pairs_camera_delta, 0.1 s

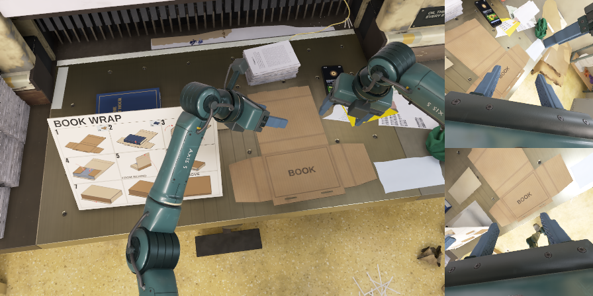R 271 -76 845, -12 34 93, 96 28 2, 76. L 110 -73 840, 73 8 68, 57 49 -66, 63. Base. Camera 1038, -2 -47 -88

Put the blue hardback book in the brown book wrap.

R: position x=-1 y=+0 z=+1 rotation rx=-0.1 ry=+0.1 rz=+0.0 | L: position x=-1 y=-1 z=+1 rotation rx=-0.1 ry=+0.1 rz=+0.0 | base forward=+27 left=+21 turn_left=+1.6
